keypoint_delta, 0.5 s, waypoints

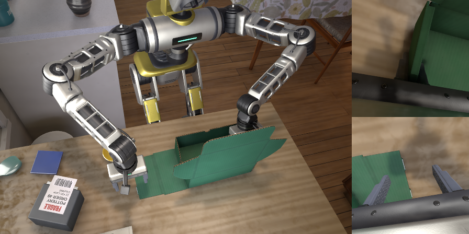R -95 905 387, 5 100 -4, -95 4 -31, 85. L 309 928 526, 11 93 -36, -95 0 -30, 9. Base. Camera 952, 5 81 59, 100 -6 0

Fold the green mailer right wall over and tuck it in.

R500502500463502487539499512 L500505499510500502493500497 B500500500
